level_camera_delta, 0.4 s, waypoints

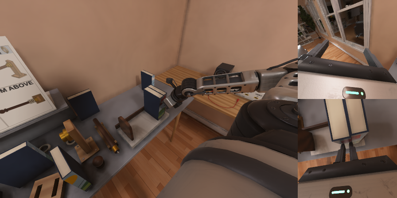R 84 412 431, -38 85 38, 70 0 71, 13. L -561 209 -386, -99 7 -12, -8 43 90, 110. Base. Head -40 40. Camera 1352, 0 64 76, 100 0 0

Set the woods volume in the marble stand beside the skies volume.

R496500504500500500500 L500500500 B500500500
